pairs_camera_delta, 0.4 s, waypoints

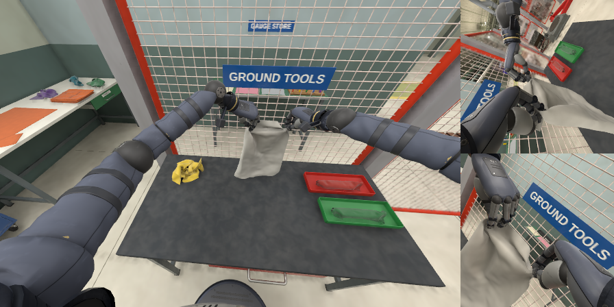R 247 -111 653, -14 38 92, -31 -89 32, 0, tips 13 46 122, 18 56 125, 4 54 125, -13 50 122, -28 51 109. L 81 -118 660, 14 35 93, -99 0 15, 0, tips 16 -50 120, 29 -52 125, 5 -56 127, -12 -48 122, -27 -50 109. Base. Head 5 45. Camera 1609, 0 -71 -71

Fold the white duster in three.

R: position x=-2 y=+31 z=+1 rotation rx=+0.2 ry=+1.3 rz=+1.1 thumb thumb_x=+6 thumb_y=+24 thumb_z=-14 index index_x=+2 index_y=-20 index_z=-9 middle middle_x=+1 middle_y=-8 middle_z=-4 ring ring_x=+0 ring_y=+1 ring_z=+0 little little_x=+0 little_y=+0 little_z=+0 | L: position x=-2 y=+31 z=+1 rotation rx=-1.1 ry=-0.1 rz=+0.1 thumb thumb_x=+3 thumb_y=-19 thumb_z=-11 index index_x=-10 index_y=+18 index_z=-8 middle middle_x=+0 middle_y=+12 middle_z=-7 ring ring_x=+0 ring_y=+0 ring_z=+0 little little_x=+0 little_y=+0 little_z=+0 | base forward=+0 left=+0 turn_left=+0.0
